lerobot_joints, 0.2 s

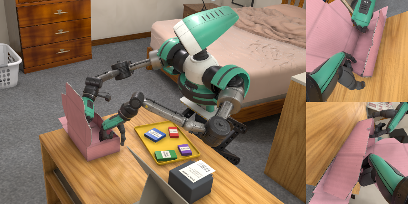R joints 77 35 -55 86 65 -52 -53, 703 -92 840, 63 -10 -77, 17 99 1, 0, tips 6 39 122, 17 48 123, 7 45 59, -10 43 55, -22 41 51. L joints 88 36 -58 88 66 -77 -1, 644 118 875, 4 14 -99, -73 68 7, 47, tips 15 -6 125, 15 -92 125, 6 -43 74, -10 -40 66, -21 -39 60. Torso joints 132. Base. Camera 1216 1120 1717, -53 -69 -49, -82 57 7
{"right_j1.pos": 77.5, "right_j2.pos": 34.9, "right_j3.pos": -55.2, "right_j4.pos": 86.4, "right_j5.pos": 64.7, "right_j6.pos": -52.4, "right_j7.pos": -52.7, "right_grip.pos": 0, "right_thumb_x.pos": 5.9, "right_thumb_y.pos": 38.7, "right_thumb_z.pos": 122.3, "right_index_x.pos": 17.4, "right_index_y.pos": 48.4, "right_index_z.pos": 122.7, "right_middle_x.pos": 6.5, "right_middle_y.pos": 45.2, "right_middle_z.pos": 58.7, "right_ring_x.pos": -10.1, "right_ring_y.pos": 43.3, "right_ring_z.pos": 55.5, "right_little_x.pos": -21.9, "right_little_y.pos": 41.4, "right_little_z.pos": 50.9, "left_j1.pos": 88.1, "left_j2.pos": 35.6, "left_j3.pos": -57.8, "left_j4.pos": 87.5, "left_j5.pos": 66.4, "left_j6.pos": -77.2, "left_j7.pos": -1.4, "left_grip.pos": 49, "left_thumb_x.pos": 14.8, "left_thumb_y.pos": -6.2, "left_thumb_z.pos": 124.6, "left_index_x.pos": 14.6, "left_index_y.pos": -92.3, "left_index_z.pos": 124.8, "left_middle_x.pos": 6.3, "left_middle_y.pos": -43.3, "left_middle_z.pos": 74.0, "left_ring_x.pos": -9.6, "left_ring_y.pos": -40.3, "left_ring_z.pos": 65.8, "left_little_x.pos": -20.9, "left_little_y.pos": -38.7, "left_little_z.pos": 59.5, "t1.pos": 131.8, "forward.pos": 0.0, "left.pos": 0.0, "turn_left.pos": 0.0}

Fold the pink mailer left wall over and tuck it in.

{"right_j1.pos": 76.7, "right_j2.pos": 33.8, "right_j3.pos": -56.0, "right_j4.pos": 83.8, "right_j5.pos": 65.5, "right_j6.pos": -51.8, "right_j7.pos": -54.6, "right_grip.pos": 0, "right_thumb_x.pos": 18.3, "right_thumb_y.pos": 66.9, "right_thumb_z.pos": 109.8, "right_index_x.pos": 21.7, "right_index_y.pos": 27.4, "right_index_z.pos": 110.0, "right_middle_x.pos": 6.6, "right_middle_y.pos": 45.1, "right_middle_z.pos": 62.4, "right_ring_x.pos": -10.2, "right_ring_y.pos": 43.6, "right_ring_z.pos": 55.2, "right_little_x.pos": -21.2, "right_little_y.pos": 40.6, "right_little_z.pos": 51.1, "left_j1.pos": 87.4, "left_j2.pos": 36.4, "left_j3.pos": -57.2, "left_j4.pos": 84.2, "left_j5.pos": 72.3, "left_j6.pos": -73.0, "left_j7.pos": -14.3, "left_grip.pos": 42, "left_thumb_x.pos": 14.8, "left_thumb_y.pos": -9.1, "left_thumb_z.pos": 124.6, "left_index_x.pos": 14.8, "left_index_y.pos": -86.2, "left_index_z.pos": 125.8, "left_middle_x.pos": 6.3, "left_middle_y.pos": -43.4, "left_middle_z.pos": 73.6, "left_ring_x.pos": -9.7, "left_ring_y.pos": -40.2, "left_ring_z.pos": 65.4, "left_little_x.pos": -20.6, "left_little_y.pos": -38.7, "left_little_z.pos": 59.6, "t1.pos": 131.1, "forward.pos": 0.0, "left.pos": 0.0, "turn_left.pos": 0.0}
